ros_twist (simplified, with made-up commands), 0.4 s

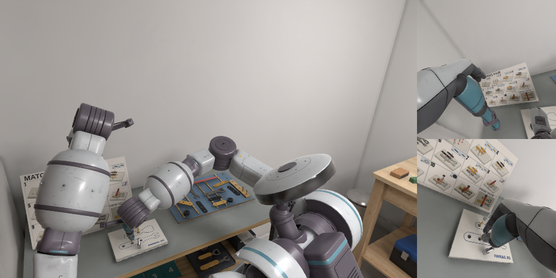R 664 275 70, 9 -5 -99, 86 -51 10, 0, tips 21 48 153, 25 68 155, 9 56 79. L 660 397 449, 24 -8 -97, -97 -4 -24, 119, tips 22 14 152, 30 -130 154, 6 -130 154. Base. Camera -164 690 884, 65 -65 -40, -70 -71 3

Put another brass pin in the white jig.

right_twist: {linear: {x: 0.000, y: -0.001, z: -0.003}, angular: {x: -0.01, y: 0.01, z: 0.00}}
right_gripper: {position: 0.001}
right_thumb: {thumb_x: 0.000, thumb_y: 0.000, thumb_z: 0.000}
right_index: {index_x: 0.000, index_y: 0.000, index_z: 0.000}
right_middle: {middle_x: 0.000, middle_y: 0.000, middle_z: 0.000}
left_twist: {linear: {x: 0.000, y: 0.000, z: 0.000}, angular: {x: 0.00, y: 0.00, z: 0.00}}
left_gripper: {position: 0.119}
left_thumb: {thumb_x: 0.000, thumb_y: 0.000, thumb_z: 0.000}
left_index: {index_x: 0.000, index_y: 0.000, index_z: 0.000}
left_middle: {middle_x: 0.000, middle_y: 0.000, middle_z: 0.000}
cmd_vel: {linear: {x: 0.000, y: 0.000}, angular: {z: 0.000}}
